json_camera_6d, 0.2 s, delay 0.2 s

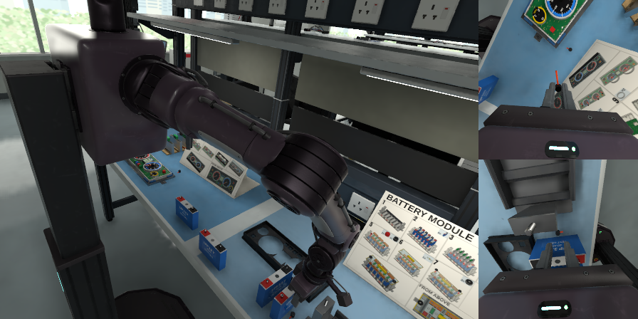R 165 382 748, -18 80 57, -77 24 -59, 23. L -235 -62 1282, -10 87 48, 24 -44 86, 12. Base. Camera 764, 9 -87 -48
{"right": {"position": [0.165, 0.382, 0.748], "rotation": [0.610, 0.544, -0.577, -0.772, 0.242, -0.588], "gripper": 0.023}, "left": {"position": [-0.235, -0.062, 1.282], "rotation": [-0.965, -0.199, 0.170, 0.243, -0.444, 0.863], "gripper": 0.012}, "base": [0.000, 0.000, 0.000]}

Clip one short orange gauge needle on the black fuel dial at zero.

{"right": {"position": [0.160, 0.431, 0.775], "rotation": [0.610, 0.542, -0.578, -0.773, 0.244, -0.586], "gripper": 0.023}, "left": {"position": [-0.234, -0.062, 1.282], "rotation": [-0.965, -0.199, 0.170, 0.244, -0.443, 0.863], "gripper": 0.000}, "base": [0.000, 0.000, 0.000]}
